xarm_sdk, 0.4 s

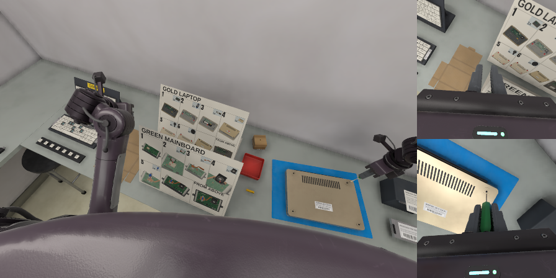R 427 -601 138, 0 0 -100, 43 -90 0, 18. L 494 329 330, 56 6 -83, 10 -99 0, 14. Base. Camera 123 4 813, 52 5 -85, 9 -100 0
right.set_servo_cartesian([427.0, -600.9, 137.7, -179.8, 0.0, 25.4])
right.set_gripper_position(138)
left.set_servo_cartesian([494.2, 329.4, 329.8, -179.8, -34.3, 5.6])
left.set_gripper_position(109)
base.move(0.0, 0.0, 0.0)

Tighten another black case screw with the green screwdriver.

right.set_servo_cartesian([428.1, -600.0, 125.1, -179.9, 0.0, 25.4])
right.set_gripper_position(1)
left.set_servo_cartesian([494.6, 329.4, 329.6, -179.7, -34.4, 5.6])
base.move(0.0, -0.2, 0.0)
